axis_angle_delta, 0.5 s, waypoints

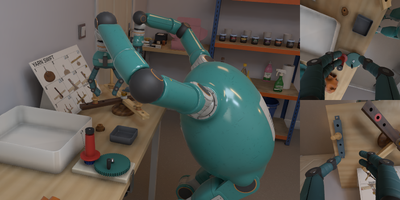R 453 -277 197, 1 1 -100, 1 100 1, 44, tips 0 -31 146, 12 30 147, -12 30 147. L 393 318 245, 0 1 -100, -95 -31 0, 40, tips 0 30 146, 12 -28 146, -12 -28 147. Base. Camera 22 1222 617, 21 -90 -38, -97 -25 6

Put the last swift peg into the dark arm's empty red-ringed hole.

right position: -4.5 -5.4 -7.6; rotation: -0.28 0.96 0.05 0.3; gripper: 4.4; thumb: 0.0 0.0 0.0; index: 0.0 0.0 0.0; middle: 0.0 -0.1 0.0
left position: 0.0 0.0 0.0; rotation: 1.00 0.07 -0.03 0.1; gripper: 4.0; thumb: 0.0 0.0 0.0; index: 0.0 0.0 0.0; middle: 0.0 0.0 0.0
base: 0.0 0.0 0.0
